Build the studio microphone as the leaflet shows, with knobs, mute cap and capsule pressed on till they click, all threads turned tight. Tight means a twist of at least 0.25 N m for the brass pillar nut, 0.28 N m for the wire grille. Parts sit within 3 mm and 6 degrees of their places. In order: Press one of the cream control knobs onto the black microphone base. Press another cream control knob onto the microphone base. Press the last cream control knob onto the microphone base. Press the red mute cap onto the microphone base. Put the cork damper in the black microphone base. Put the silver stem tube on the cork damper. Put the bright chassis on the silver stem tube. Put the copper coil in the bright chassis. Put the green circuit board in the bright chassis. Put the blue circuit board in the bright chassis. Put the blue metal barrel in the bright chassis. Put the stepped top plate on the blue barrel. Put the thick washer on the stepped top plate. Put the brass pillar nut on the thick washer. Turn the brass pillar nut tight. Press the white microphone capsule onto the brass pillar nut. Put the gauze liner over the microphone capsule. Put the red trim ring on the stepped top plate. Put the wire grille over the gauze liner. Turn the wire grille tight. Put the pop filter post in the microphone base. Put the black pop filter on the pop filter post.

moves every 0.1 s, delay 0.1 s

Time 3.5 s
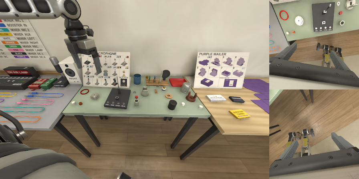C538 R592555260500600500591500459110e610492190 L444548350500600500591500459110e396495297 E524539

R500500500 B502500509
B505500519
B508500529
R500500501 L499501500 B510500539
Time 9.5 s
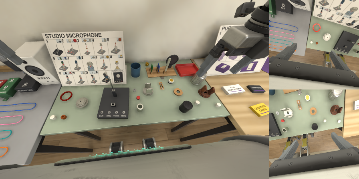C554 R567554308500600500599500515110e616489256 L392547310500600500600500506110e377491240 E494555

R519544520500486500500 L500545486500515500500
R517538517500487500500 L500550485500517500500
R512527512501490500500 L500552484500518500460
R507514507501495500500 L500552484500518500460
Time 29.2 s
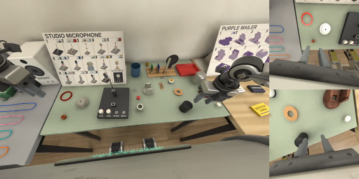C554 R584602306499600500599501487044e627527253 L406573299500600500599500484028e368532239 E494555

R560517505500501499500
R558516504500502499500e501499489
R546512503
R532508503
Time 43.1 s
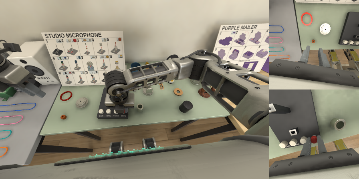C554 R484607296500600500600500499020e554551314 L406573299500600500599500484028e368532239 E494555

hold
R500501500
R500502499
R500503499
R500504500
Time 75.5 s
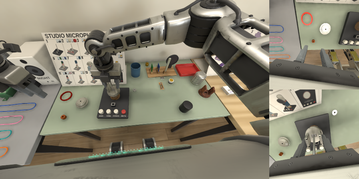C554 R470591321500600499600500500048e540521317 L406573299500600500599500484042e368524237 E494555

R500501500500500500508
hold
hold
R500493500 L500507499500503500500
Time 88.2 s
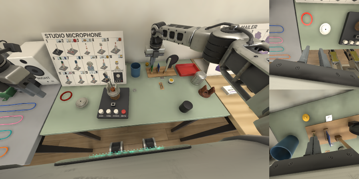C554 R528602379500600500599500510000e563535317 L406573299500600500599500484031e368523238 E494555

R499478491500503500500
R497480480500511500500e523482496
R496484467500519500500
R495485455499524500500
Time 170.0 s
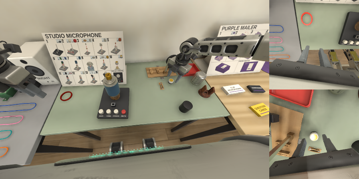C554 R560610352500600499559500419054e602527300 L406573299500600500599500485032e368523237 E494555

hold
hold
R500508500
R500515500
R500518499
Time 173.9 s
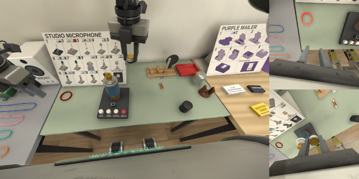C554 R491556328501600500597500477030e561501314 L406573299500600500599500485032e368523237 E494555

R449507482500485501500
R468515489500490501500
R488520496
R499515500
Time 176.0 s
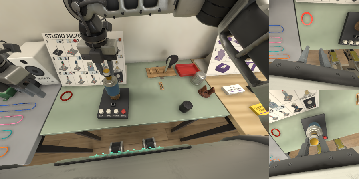C554 R470567321500600500600500499030e542508315 L406573299500600500599500485032e368523237 E494555

hold
R501507499
R501503499
R501499499
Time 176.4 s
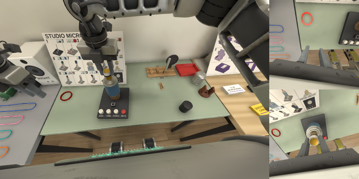C554 R470567321500600500600500499030e542508315 L406573299500600500599500485032e368523237 E494555

R500496499
hold
hold
R501496499500500500510
hold
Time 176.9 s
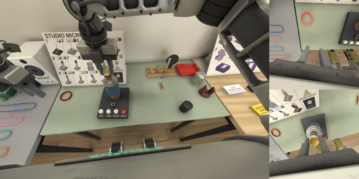C554 R470567321500600500600500499030e542507315 L406573299500600500599500485032e368523237 E494555

R500497500
hold
R500494500
R501482500
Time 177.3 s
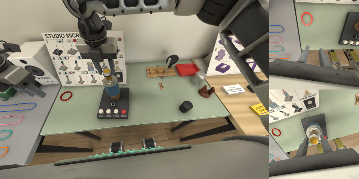C554 R470565321500600500600500499040e542507315 L406573299500600500599500485032e368523237 E494555

R507473499e506484496
R518470496498499500500e517482496
R534476493497499499500
R550487491496498499500
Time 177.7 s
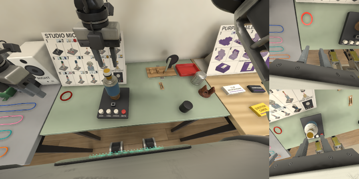C554 R474555320500600499600500500040e546501314 L406573299500600500599500485032e368523237 E494555

R560496489495498500500
R563500489495498500500
R562501488495498499530
R562501488494498499500e557508483
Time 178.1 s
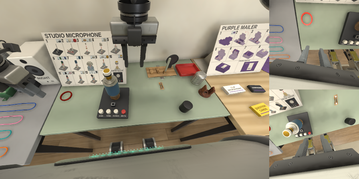C554 R498552316500600493600500502040e569502312 L406573299500600500599500485032e368523237 E494555

R562503488494498499500e556510478
R562506488495498499500e554513473
R559515489495498499500e550517470
R554527490495498499500
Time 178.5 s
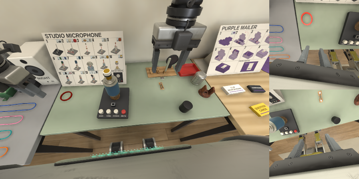C554 R527554310500599485600500506070e594506303 L406573299500600500599500485032e368523237 E494555

R548538491496498499500
R541546493497499499500
R536551493497499499500
R534552493497499499500
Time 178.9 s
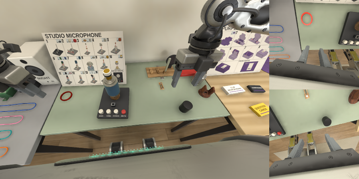C554 R547571306501598480600500508070e611517289 L406573299500600500599500485032e368523237 E494555

R534551494497499499500
R533550494498499500500
R529543495498499500500
R522532496
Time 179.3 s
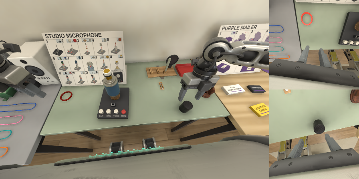C554 R562593303502597475600500510070e619527278 L406573299500600500599500485032e368523237 E494555

R513520498
R505509499
R501501500
hold
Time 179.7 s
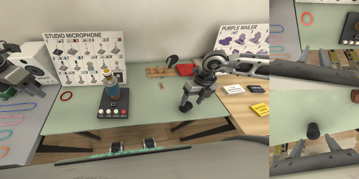C554 R567601303502597475599500510070e621529274 L406573299500600500599500485032e368523237 E494555

hold
hold
R499510500499499500500e498498506
R499520500e496502508
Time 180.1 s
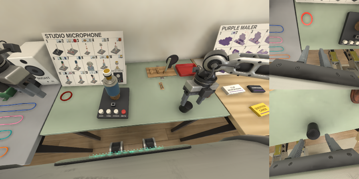C554 R567601303502597475599500510070e621529274 L406573299500600500599500485032e368523237 E494555

R500523500e497505506
R500520499
R500512500
hold
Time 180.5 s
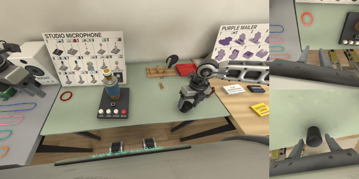C554 R566609302503596474599500511070e619530277 L406573299500600500599500485032e368523237 E494555

hold
R500500499500500500460
R500500500500500500460
R500500500500500500460
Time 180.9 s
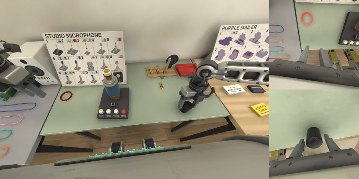C554 R567611303503596474599500511050e619531277 L406573299500600500599500485032e368523237 E494555

R500500500500500500490
R500500500500500500490
R500500500500500500490
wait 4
R496486501
R490471502500501500500
R482457503 L500500500
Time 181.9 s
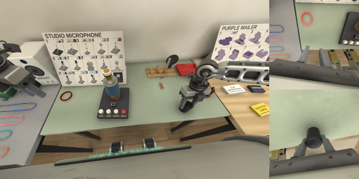C554 R566608303503596474599500511048e619530277 L406573299500600500599500485032e368523237 E494555

R476449504
R474444505
R474443505499501500500e487481520
R473443504e485477521
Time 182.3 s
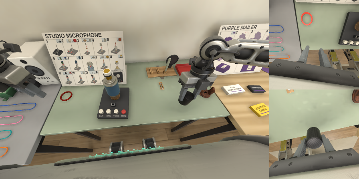C554 R557587305502597474600500510048e617525282 L406573299500600500599500485032e368523237 E494555

R473443505500501500500e481475522
R473443505500501500500e478475522
R472443505499501500500e476473521
R467447506499501500500
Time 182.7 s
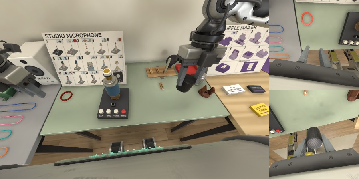C554 R547565306502597475600500509048e609515291 L406573299500600500599500485032e368523237 E494555

R461452507500502500500
R451466509
R443480510500502501500e451479526
R438491511e446484524
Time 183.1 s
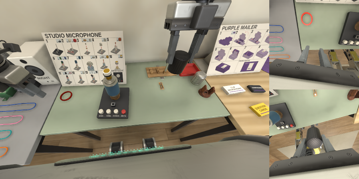C554 R528542310502597474600499506048e594503302 L406573299500600500599500485032e368523237 E494555

R437497512500502500500e443489521
R436501512500503500500e441494517
R436502512e441496512
R437502512500502501500e439498507
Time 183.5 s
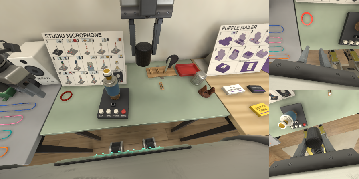C554 R501539314502596473600499503048e569498311 L406573299500600500599500485032e368523237 E494555

R439505512500502501500
R447517510501502501500
R459528508501502501500
R477532505
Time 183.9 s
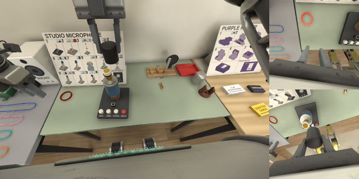C554 R476542319501596473600499501048e544499313 L406573299500600500599500485032e368523237 E494555

R492528503
R500517501
hold
hold
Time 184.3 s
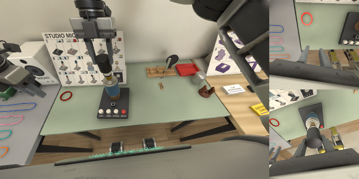C554 R470553320500596474600500500048e539505314 L406573299500600500599500485032e368523237 E494555

hold
R500507501
R500515501
R500521500
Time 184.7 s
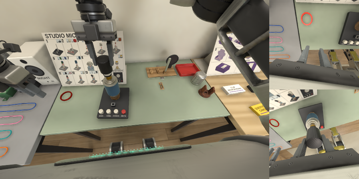C554 R470555320500596474600500500048e539505314 L406573299500600500599500485032e368523237 E494555

R500523500
R500520500
R500516500
R500511500
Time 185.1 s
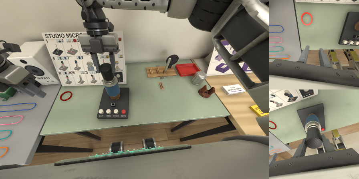C554 R470564320500596474600500500048e539510315 L406573299500600500599500485032e368523237 E494555

R500508500
R500504500
hold
hold
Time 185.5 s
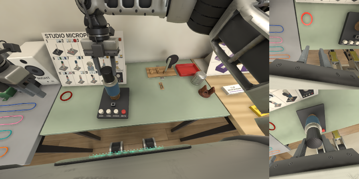C554 R470567320500596474600500500048e539512316 L406573299500600500599500485032e368523237 E494555

R500500500500500500510
R500500500500500500509
hold
hold
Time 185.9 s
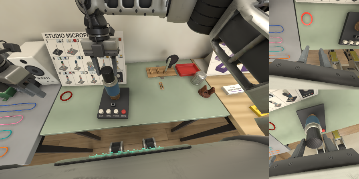C554 R470567320500597474600500500057e540512316 L406573299500600500599500485032e368523237 E494555

R500494500e500495499 L498505504500499500500
R500483500e499487497 L495515510500497500500
R500472500 L492526517500495500500
R501465500 L489536524500493500500
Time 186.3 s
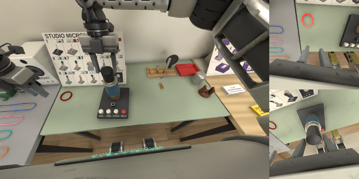C554 R470562320500597474600500500057e539509315 L404578302500600500599500488032e368523239 E494555

R515467500501498500500 L487542529500492500500
R537476499503496501500 L486545530500491500500e505501527
R554486498504494501500 L486545530500491500540e507503531
R560494498504494501500 L486543530501492501540e509504532
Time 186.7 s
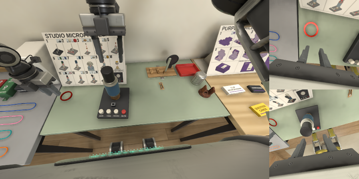C554 R481550320500597477600501504057e547502314 L399596314501600499600499500032e370523249 E494555

R561499498504494500500 L488538526501493501540e508507527
R562501498504494500500 L491528519501494500517
R562501498504494500500 L495517511
R561501498504494500500 L498506505501499500500
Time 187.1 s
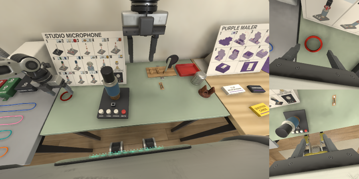C554 R507549319500599484599502513057e573501311 L394611324500600499600500510090e373526261 E494555

R561501497504493500500e553507474
R561503497504493500500e552509469
R560509498504494500500e549515466
R559517499504494500500e546521463
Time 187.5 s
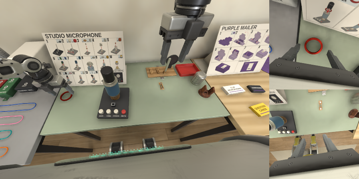C554 R533550318500600490597502522057e597505300 L394611325500600500599500510090e374527262 E494555

R557524498503495500500e540523461
R553530498503495500500 L500500500
R550533498503495500500
R549533498503495500500
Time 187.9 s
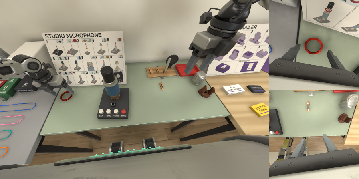C554 R557561317500600496595501530057e616515283 L394611324500600500599500510090e374527262 E494555

R542528498503496500500
R532521499503497499500
R519513500502498499500
R508506500
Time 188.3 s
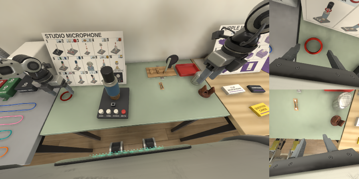C554 R573572317500600499594500535057e624523266 L394611325500600500599500510090e374527262 E494555

hold
hold
hold
L499507500
L499514500
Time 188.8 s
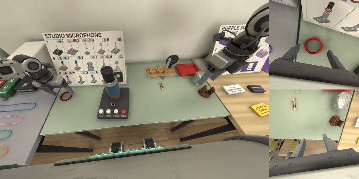C554 R575573316500600500593500536057e624524264 L394611324500600500599500510090e374527262 E494555

L499516500
L499513500
L500507500
hold
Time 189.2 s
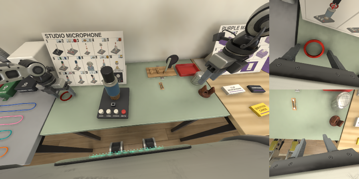C554 R575573316500600500593500536057e624524264 L393617324500600500599500510090e375529263 E494555

hold
L500500500500500500460
L500500500500500500460
L500500500500500500460
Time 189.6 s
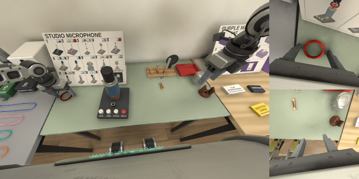C554 R575573316500600500593500536057e624524264 L393618324500600500599500510072e375529263 E494555

L500500500500500500490
L500500500500500500490
L500500500500500500490
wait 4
L504486499
L509471499
Re500500499 L515456500e497484494
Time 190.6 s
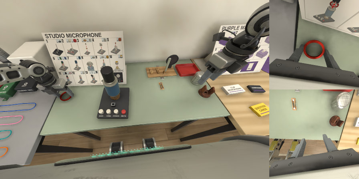C554 R575573316500600500593500536057e625524264 L394616324500600500599500510066e374529262 E494555

L520447499499501500500e499480496
L523442499
L524441499500501500500
L524441499500501500500
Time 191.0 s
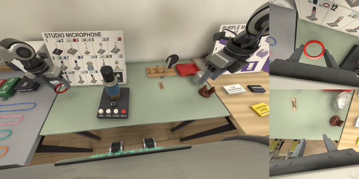C554 R575573316500600500593500536057e624524264 L402593324500600500600500509066e373521260 E494555

L524442499499501500500
R500500500 L525442499499501500500e507479509
L528445499e510476512
L538454499500502500500e514476517
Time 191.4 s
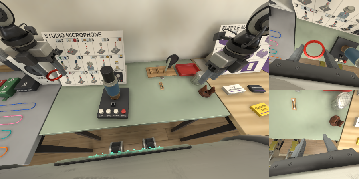C554 R575573316500600500593500536057e624524264 L411571324500600500600500508066e375513262 E494555

L549466498499503500500
L558480498
L562492498500502499500
L563499498500503499500e530486531
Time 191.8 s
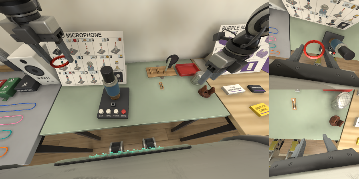C554 R575573316500600500593500536057e624524265 L433552323499600500600501505066e383504272 E494555

L563501498500503499500e535485531
L562503498500502499500e537489530
L556508498500502499500e537494527
L535516499
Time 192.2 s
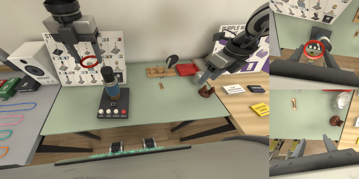C554 R575573316501600500593499536057e624524265 L460552322499600500600501501066e398498286 E494555

L514520500
L502515500
hold
hold
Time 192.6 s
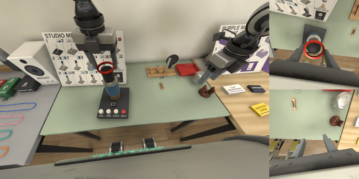C554 R575573316500600500593500536057e624524264 L470559321500600499600500500066e405499291 E494555

hold
L499508500
L500517500
L500525499
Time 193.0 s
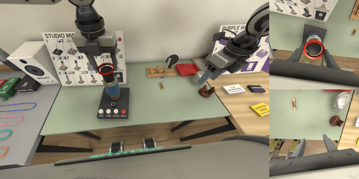C554 R575573316500600500593500536057e624524265 L470562321500600500600500500066e404500291 E494555

L500528500
L500524500
L500517500
L500512500
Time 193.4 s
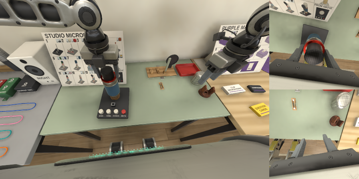C554 R575573316500600500593500536057e624524264 L470572321500600500600500500066e404505293 E494555

L500509500
hold
L500501500
hold
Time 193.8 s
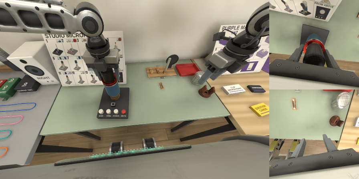C554 R575573316500600500593500536057e624524264 L470575321500600500600500500066e404507294 E494555

hold
L500503500
L500506500e502499501
L500505500
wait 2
